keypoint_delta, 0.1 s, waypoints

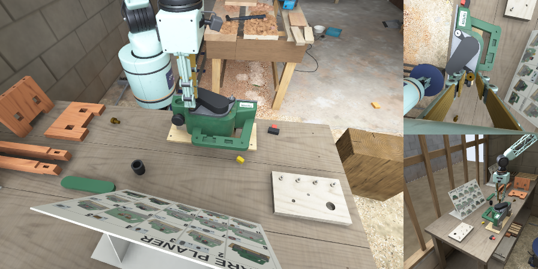R -48 373 461, 0 100 0, -13 0 -99, 33. Camera 582, -3 77 64, 100 4 0

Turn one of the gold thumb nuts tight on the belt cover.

R500501500472499497526499504
